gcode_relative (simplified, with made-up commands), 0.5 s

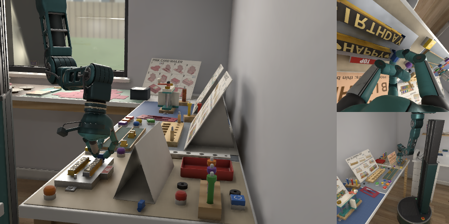R 218 -303 39, 14 39 -91, 37 83 41, 26, tips 0 30 107, 15 9 153, -15 9 152. Base. Camera 113 -1259 372, 31 93 -20, 95 -30 4

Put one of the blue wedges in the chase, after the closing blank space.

G91 G1 X-0.1 Y-1.1 Z-6.7 A0.0 B0.2 C-0.3 S11.1
